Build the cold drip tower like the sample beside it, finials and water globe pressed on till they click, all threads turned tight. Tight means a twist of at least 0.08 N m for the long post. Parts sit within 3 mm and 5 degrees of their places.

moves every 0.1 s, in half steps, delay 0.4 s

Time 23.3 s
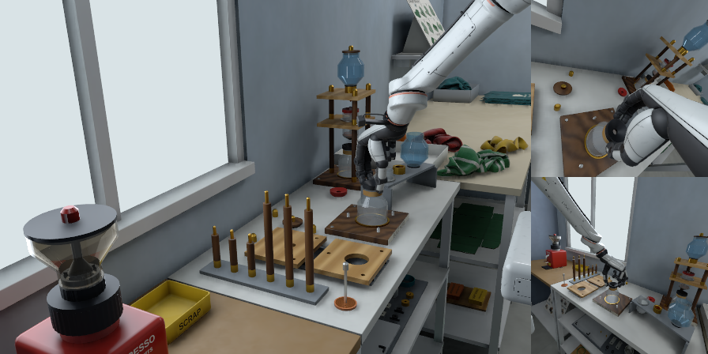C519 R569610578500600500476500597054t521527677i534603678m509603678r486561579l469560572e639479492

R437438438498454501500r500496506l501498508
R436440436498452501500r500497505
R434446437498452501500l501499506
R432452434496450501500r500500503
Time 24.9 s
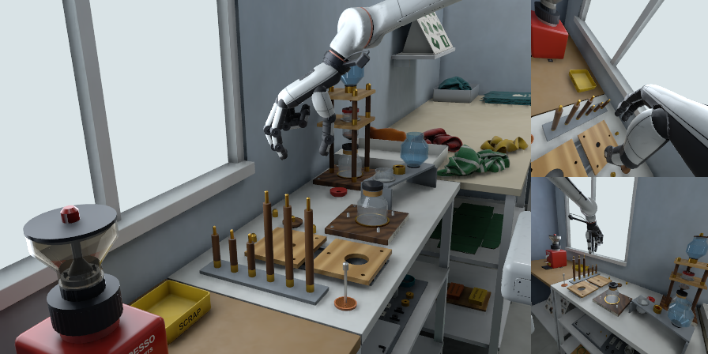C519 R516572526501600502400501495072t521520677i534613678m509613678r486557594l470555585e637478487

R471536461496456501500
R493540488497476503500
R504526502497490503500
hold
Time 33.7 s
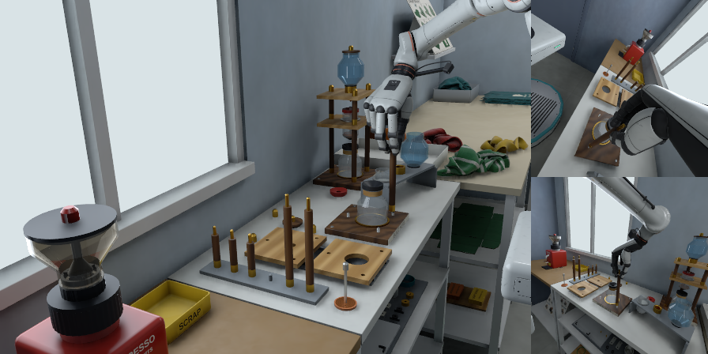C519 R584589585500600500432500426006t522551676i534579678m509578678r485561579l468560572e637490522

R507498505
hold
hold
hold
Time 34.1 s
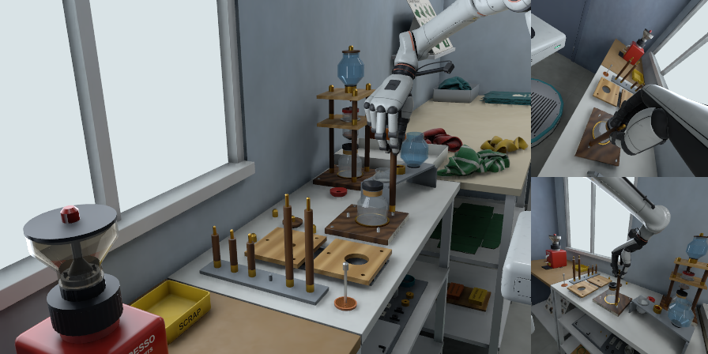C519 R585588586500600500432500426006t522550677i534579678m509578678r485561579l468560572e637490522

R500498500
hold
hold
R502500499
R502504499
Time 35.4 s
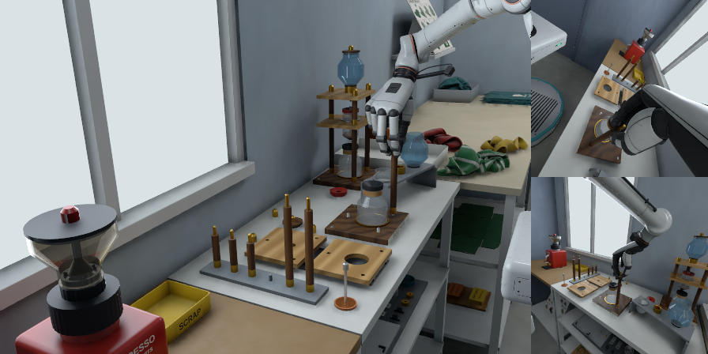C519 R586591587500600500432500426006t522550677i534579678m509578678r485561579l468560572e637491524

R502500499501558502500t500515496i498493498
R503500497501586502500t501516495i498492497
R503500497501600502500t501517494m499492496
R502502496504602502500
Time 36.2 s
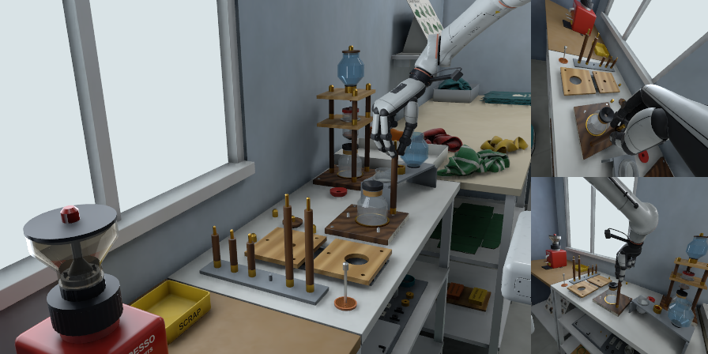C519 R586591587501600499401501489006t522550676i534578678m509578677r485561580l468560572e644483510

R501502494504550499500
R501502494503544497500
R502502496502538499500
R502502496502534499500
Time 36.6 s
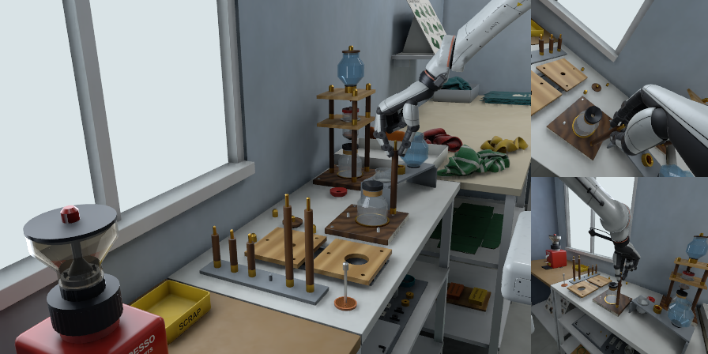C519 R586591587500600499412500548006t521551676i534578678m508578677r485561580l468560572e649478492

R501502494502532499500
R500502497500528500500
R500502497500526500500
R501500494500526497500
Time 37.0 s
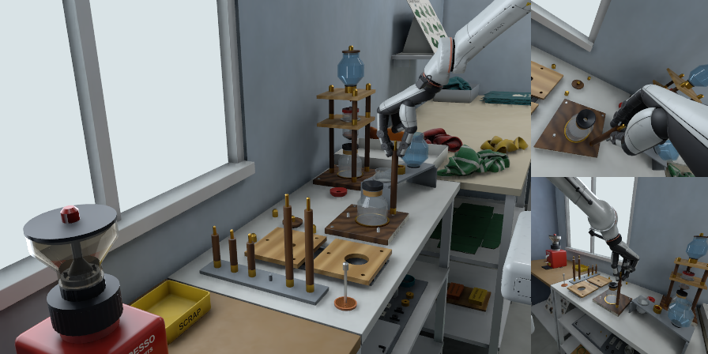C519 R587591586500600499433500574006t521551676i534579678m508578677r485561580l468560572e651477485

R499502496500528497500t502516495i498490496
R499502496499530498500
R502502496499532498500
R499502496500536497500
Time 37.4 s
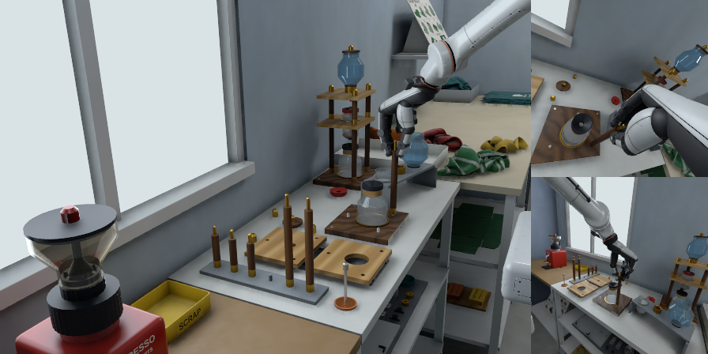C519 R586591586499600500451500587006t521551676i534579678m508579677r485561580l468560572e652476482

R499502496502542499500
R499502496500554500500
R497500497499568498500
R499500498499578498500
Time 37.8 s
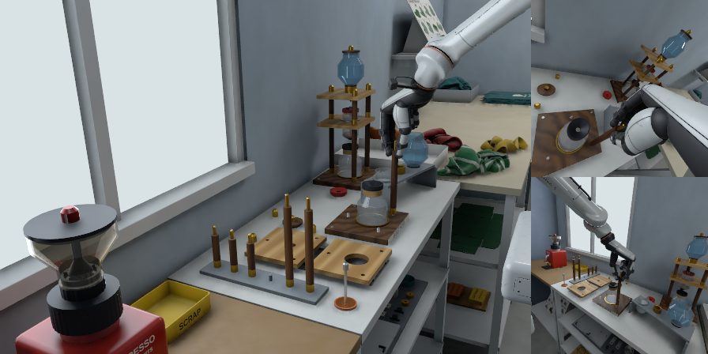C519 R586591586499600499473500596005t521552676i535578678m508579678r485561580l468560572e652476481

R499500498500590497500
R497500500500596497500
R497500500499600498500
R497500500497602500500
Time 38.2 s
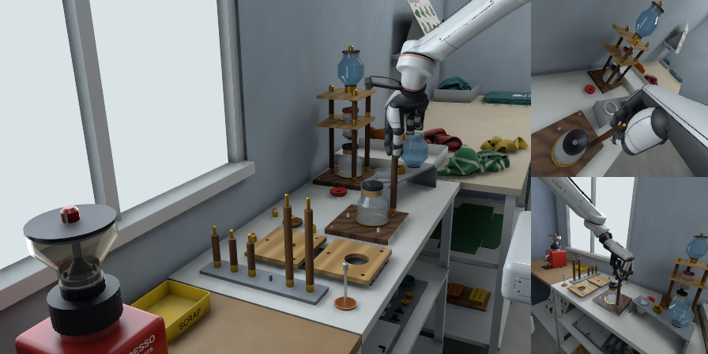C519 R586591586499600500519500598005t521552676i535579678m508579678r485561580l468560572e648477485

R497500500496604498500t503515495
R497500500496604498500
R498500501497604500500
R500500500498602501500
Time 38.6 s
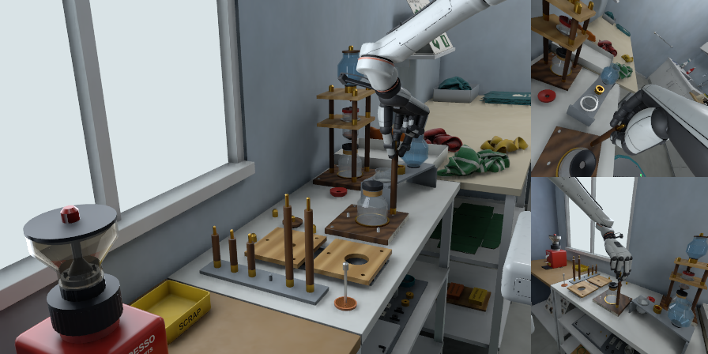C519 R586591586499600501574500568005t521552676i535579678m508578677r485561580l468560572e634481497

R500500500498600501500
R500500500497602503500
R500500500497604503500
R502500499498604504500
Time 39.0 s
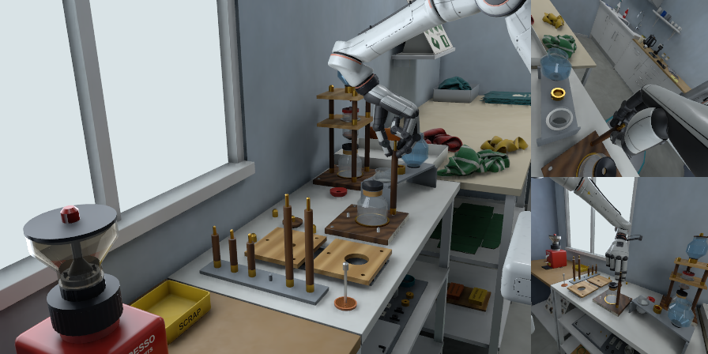C519 R586591587500600501599500485005t521552676i535579678m508578677r485561580l468560572e620491513

R502500499500602503500
R502500499500586503500
R502498499498548504500
hold
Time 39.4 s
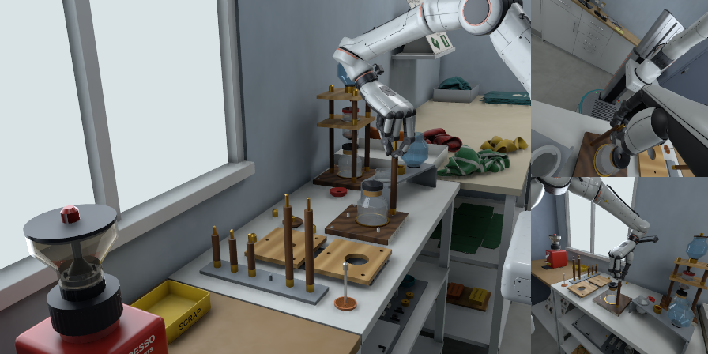C519 R586592587501600501560500420005t522552676i535579678m508578677r485561580l468560572e618500527

Rt503513496m500493497
Rt503514496i496489496
R500500497t502509498i498494498m500496498
R500500497500500500500t500502500i500499500m500499500
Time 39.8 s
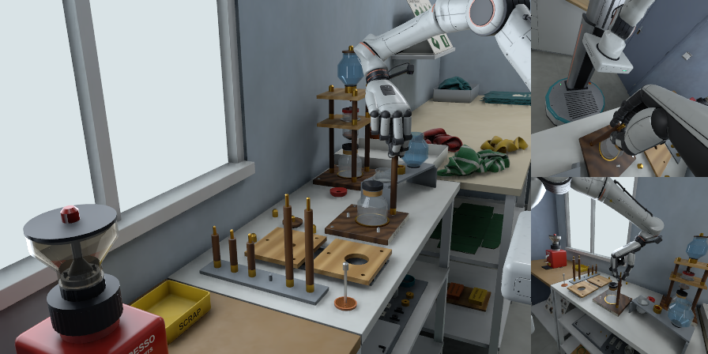C519 R586591587501600500513500401005t522552676i535579678m508578677r485561580l468560572e624501532

Rt500499500i501501500m500501500
Ri500501500m500502500
R502500499501494502500t500499499i500502499m500503499
R502500499501486502500t500498500i500502500m500503500
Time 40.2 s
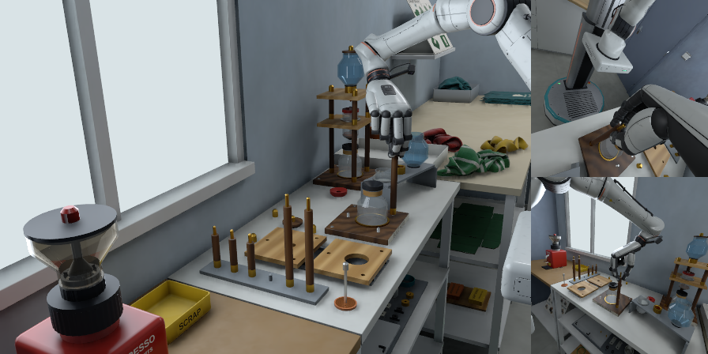C519 R586591587500600500513500401006t522551676i535579678m508577677r485561580l468560572e624501532

R500498497500468500500t500494500i500507500m500509501r500498503l501498503
R500498497502434499500i499508500r501496505l500498505
R499498496502406499500t500497500i498505500m501506500r500498509l501497508
R499498496500396497500r500499506
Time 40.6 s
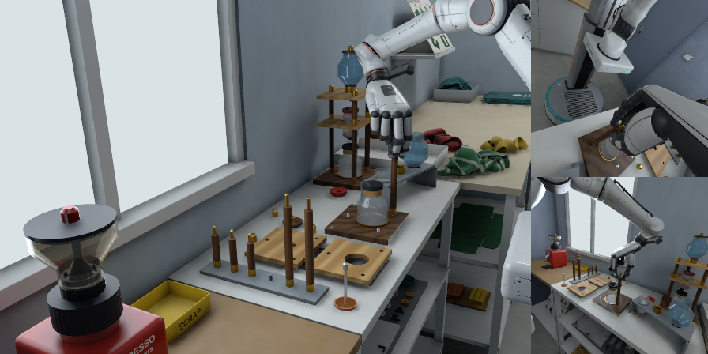C519 R586592587500600500516500401010t522549676i535582678m508580677r485561580l468560572e624501532

R499496496500394497500t500501500l501500504
R501496494500394497500r500500503l501500502
R502496496502396496500r500500503l501500502
R502496496503396497500r500500503l500500502
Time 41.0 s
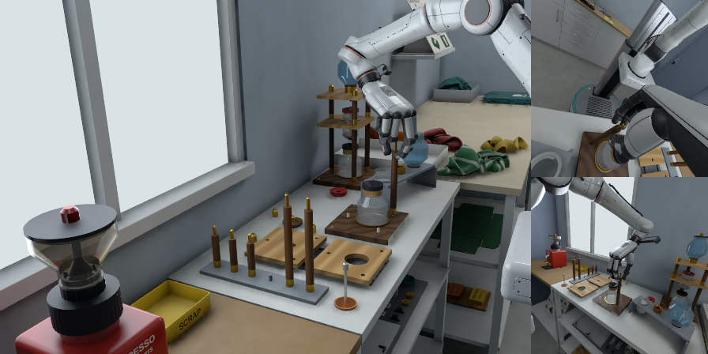C519 R585592587499600500557501418023t522544676i534589678m508588678r486557585l469557577e619500528

R502496496502396499500r500500503l500500502
R502496496502396499500
R503496497502396499500l501499501
R502496496503398500500l501499501
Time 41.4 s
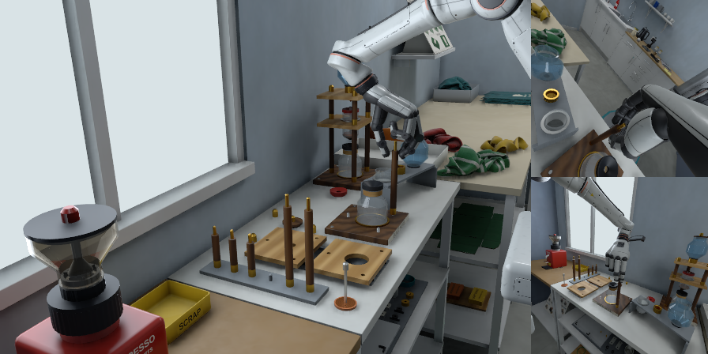C519 R586592586500600499600500495022t522545676i534589678m509588677r486558591l470556582e619492516

R502498496503402500500
R505498496501404502500
R503496497501408502500
R504496499503420503500
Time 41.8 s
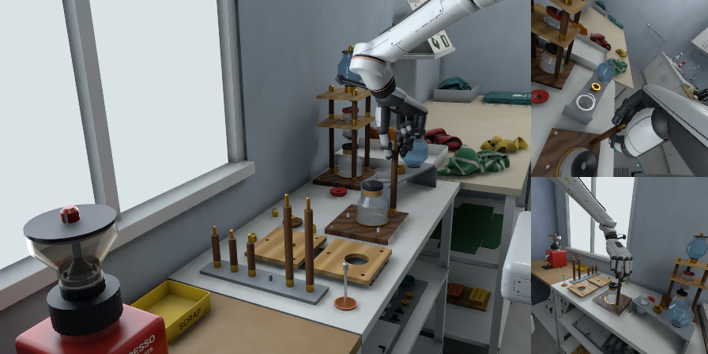C519 R586592586500600499574500568022t522545676i534589678m509588677r486558593l470556584e631482500

R503498497503432503500
R504498499501442502500
R503496500501454502500
R503496500501462502500
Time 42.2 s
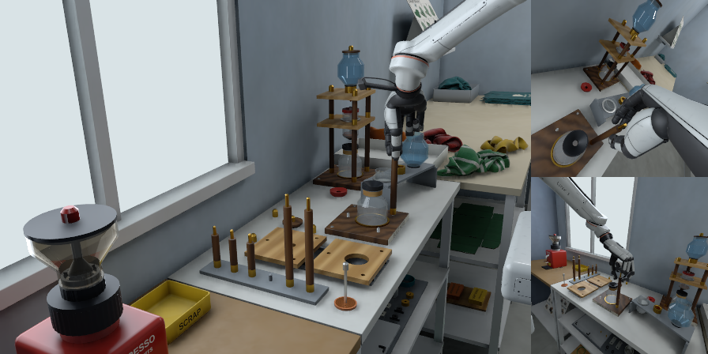C519 R586592586501600499511501599022t522545676i534589678m509588677r486558593l470555585e646477487

R503498500501466502500
R501498502500470503500
R501498502500472503500
R501496502501474502500
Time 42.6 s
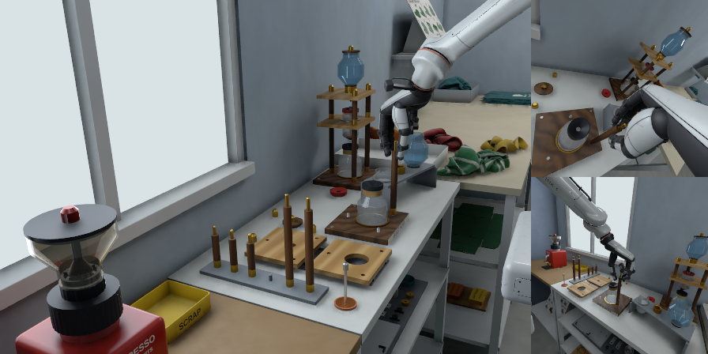C519 R586592586501600499470501595022t522545676i534589678m509588677r486558593l470555585e651476482

R503498500501474502500
R503498500498472501500
R500498500498470501500
R500500500500466500500
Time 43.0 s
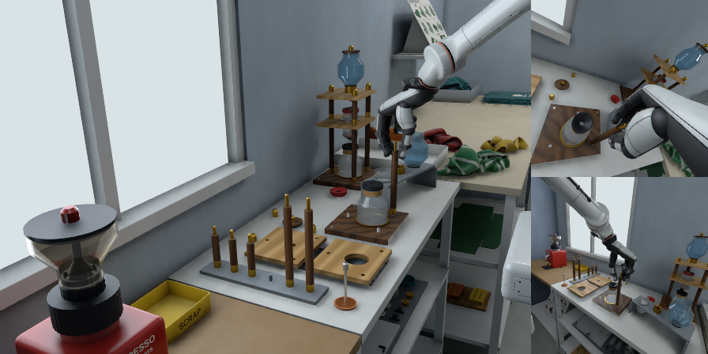C519 R586592586501600500449501586022t522545676i534589678m509588677r486558593l470555585e652476482

R503500500500460500500
R501498502498456501500
R501498502498450501500
R501500502500442500500
